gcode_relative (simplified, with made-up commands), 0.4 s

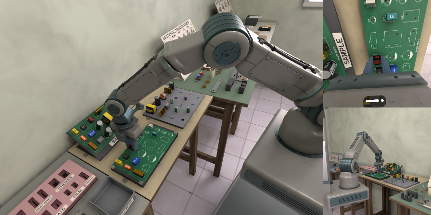R 537 389 841, 0 0 -100, -98 -22 0, 21. Base. Camera 99 608 1398, 57 -53 -63, -73 -68 -9

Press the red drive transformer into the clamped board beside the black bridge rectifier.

G91 G1 X-0.2 Y0.8 Z-15.6 A0.0 B0.0 C0.0 S0.0
